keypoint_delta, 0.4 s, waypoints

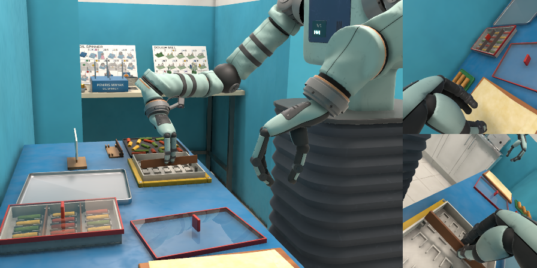R -74 320 1147, 7 100 1, 30 -1 -95, 0, tips 13 34 106, 18 45 106, 3 45 106. L 118 203 646, 0 100 0, 100 0 9, 22, tips 13 -22 105, 17 -56 106, 3 -57 105. Base. Camera 1166, 0 22 98, 100 -2 0

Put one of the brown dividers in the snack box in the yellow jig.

R501504500493500500493500500t501509497i499494498m500497498 L500500500504500501495500500t500500500i500500500m500500500 B500500500
